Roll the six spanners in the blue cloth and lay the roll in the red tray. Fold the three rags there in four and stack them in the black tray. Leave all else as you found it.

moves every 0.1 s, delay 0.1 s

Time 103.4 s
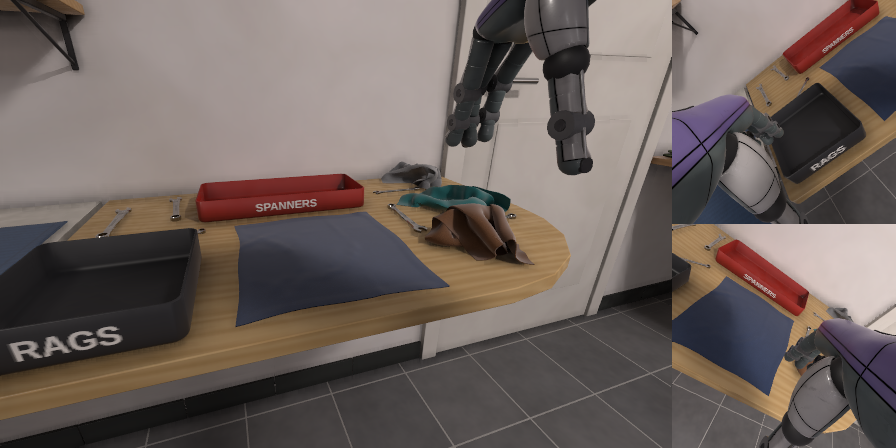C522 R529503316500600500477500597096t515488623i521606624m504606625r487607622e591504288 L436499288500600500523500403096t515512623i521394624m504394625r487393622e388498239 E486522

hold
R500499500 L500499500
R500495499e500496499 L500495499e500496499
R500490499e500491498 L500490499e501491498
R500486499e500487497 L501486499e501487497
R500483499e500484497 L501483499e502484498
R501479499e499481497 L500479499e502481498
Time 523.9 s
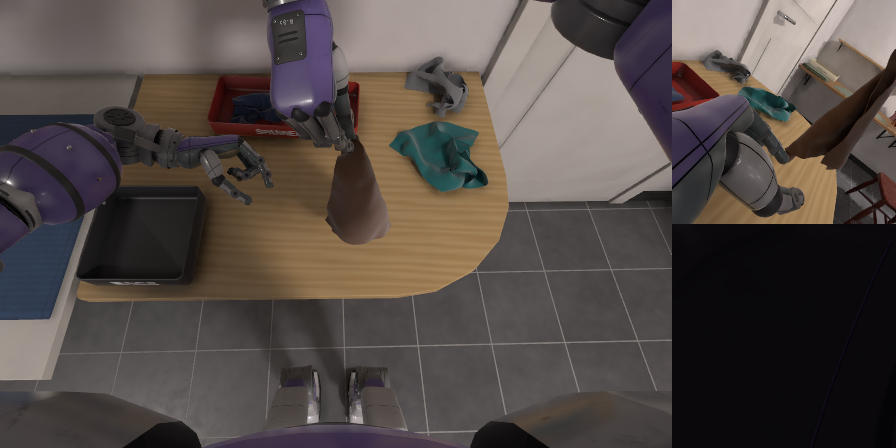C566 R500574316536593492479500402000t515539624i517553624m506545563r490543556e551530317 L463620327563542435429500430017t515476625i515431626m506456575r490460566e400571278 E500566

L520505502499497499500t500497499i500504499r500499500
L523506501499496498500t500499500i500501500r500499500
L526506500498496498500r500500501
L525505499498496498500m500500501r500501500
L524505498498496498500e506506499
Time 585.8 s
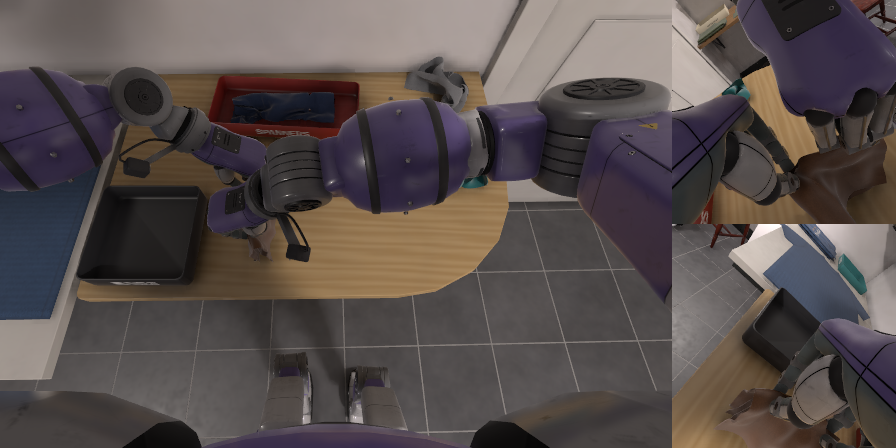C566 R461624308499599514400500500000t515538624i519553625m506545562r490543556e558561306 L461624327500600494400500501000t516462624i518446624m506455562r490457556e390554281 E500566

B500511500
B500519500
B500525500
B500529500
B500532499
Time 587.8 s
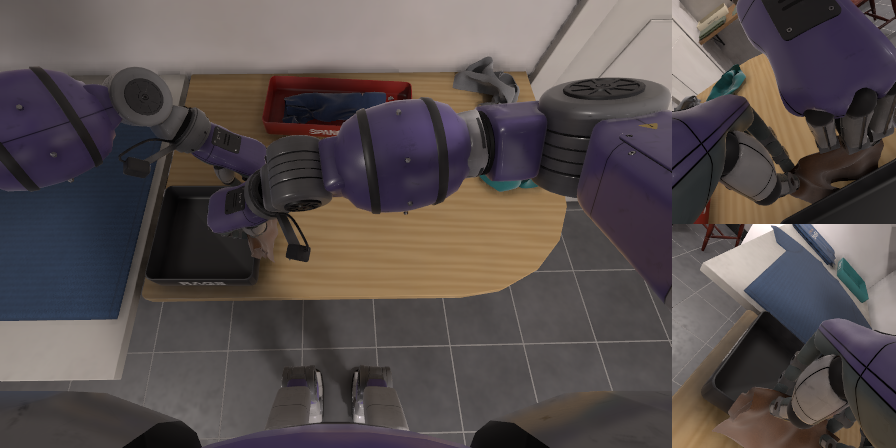C566 R461624308499599514400500500000t515538624i519553625m506545562r490543556e558561306 L461624327500600494400500501000t516462624i518446624m506455562r490457556e390554281 E500566

hold
hold
hold
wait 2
R497501500 L496502500
R493503500 L493503500
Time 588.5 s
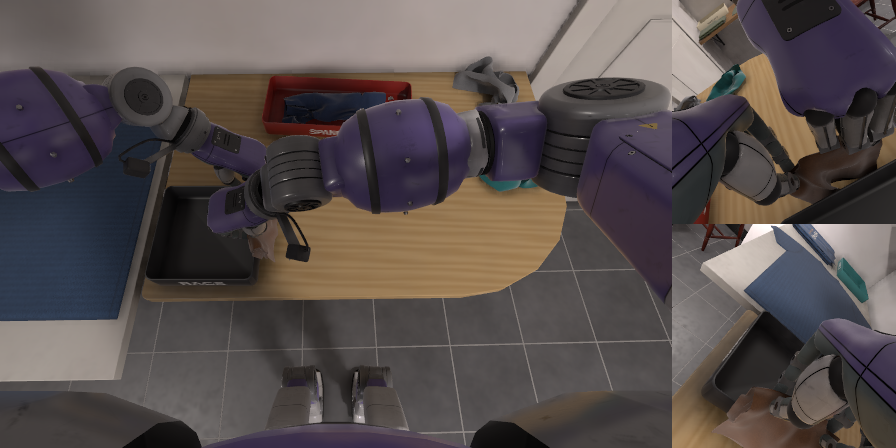C566 R461624308500599514400500500000t515538624i519553625m506545562r490543556e558561306 L461624327500600495400500501000t516462624i518446624m506455562r490457556e390554281 E500566

R488506500 L488505500
R485507500 L486507499
R484508499 L484508499
R485508500 L484508500
R485509500 L484509500
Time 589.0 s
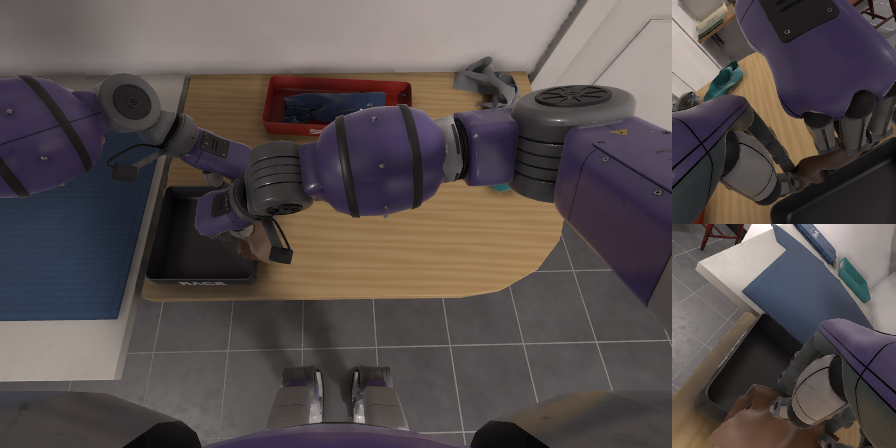C566 R453628308500599514400500500000t515538624i519553625m506545562r490543556e550564306 L453628327500600494400500500000t516462624i518446624m506455562r490457556e388554278 E500566

R485509500 L485509500
R485509499 L485509500
R486509499 L485510500
R486510499 L486511500
R486510500 L486510500
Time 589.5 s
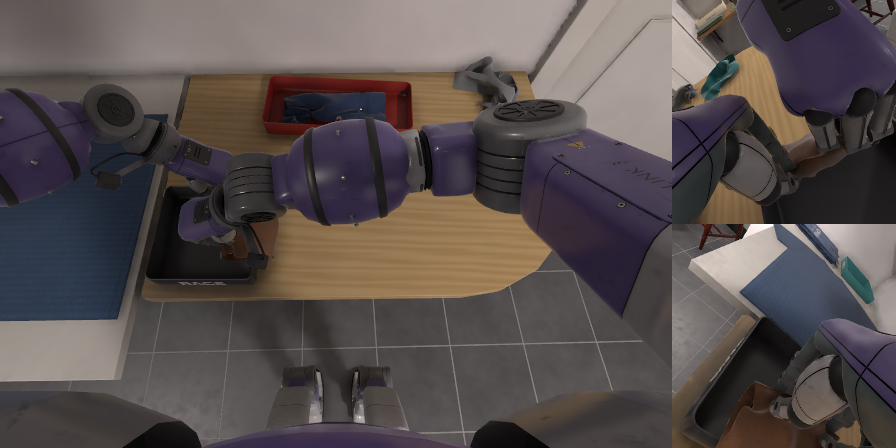C566 R445633308500599514400500500000t515538624i519553625m506545562r490543556e542567304 L445633327500600495400500501000t516462624i518446624m506455562r490457556e387555276 E500566

R486510500 L486511499
R486511500 L486511499
R486511500e486513488 L486511500
R486511500e487517484 L486511500
R487512500e487516484 L487512500
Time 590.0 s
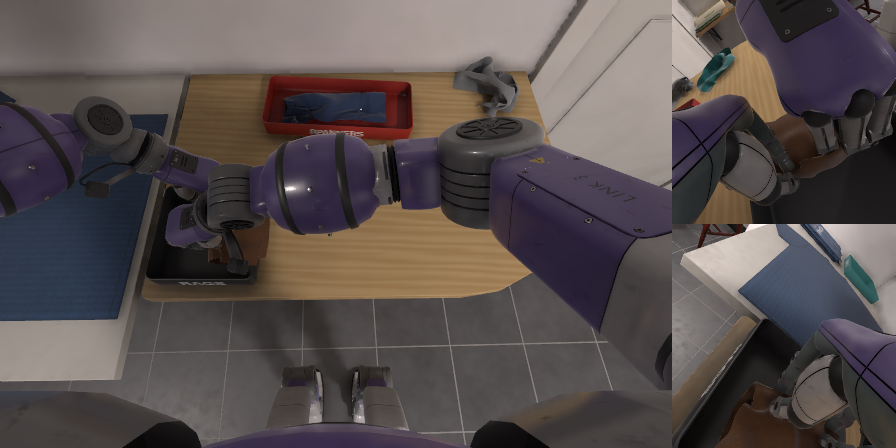C566 R439639308500599514400500500000t515538624i519553625m506545562r490543556e534572299 L439639327500600494400500501000t516462624i518446624m506455562r490457556e388557274 E500566

R487512500e486515484 L487512500
R487512500e485513484 L487512500
R487512500 L487512500
R487512500 L487513500
R488512500e484505489 L488512500
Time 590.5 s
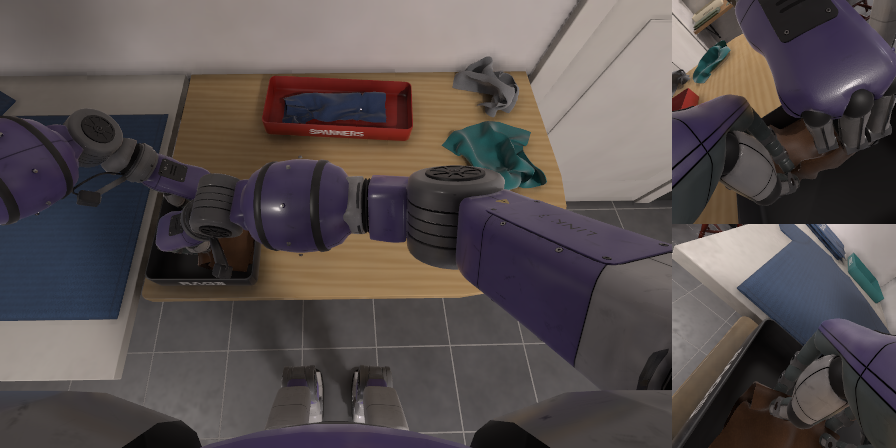C566 R431645308500599514400500500000t515538624i519553625m506545562r490543556e525577292 L431645327500600495400500501000t516462624i518446624m506455562r490457556e389560274 E500566

R488512500e484508485 L488513500
R489512500 L489512500
R491510500 L491510500
R493508500 L493508501
hold
